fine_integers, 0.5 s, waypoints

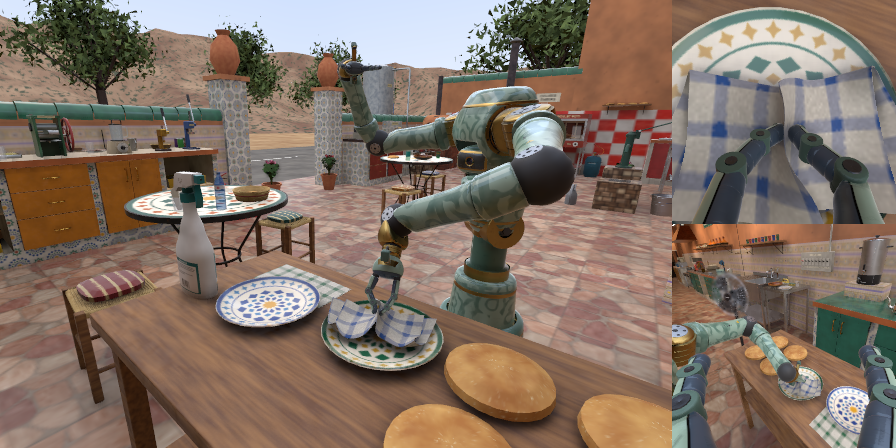R 367 -91 1307, -8 99 -7, 100 8 2, 83, tips 0 -50 96, 0 49 97. L 386 346 850, 29 56 -78, 89 -46 0, 0, tips 0 8 98, 0 -3 99. Camera 509 889 1167, -8 -96 -28, -100 8 0
36730,-9144,130670,-11925,-13117,-11289,8320,0,-4950,9645,0,4899,9687,38635,34584,84967,-22809,-13931,-8096,0,0,758,9796,0,-292,9889

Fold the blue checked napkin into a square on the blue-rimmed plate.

36727,-9123,130671,-11928,-13119,-11288,8320,0,-4950,9645,0,4898,9687,38543,34476,86277,-22812,-13926,-8092,10,0,-946,8894,0,2153,8303
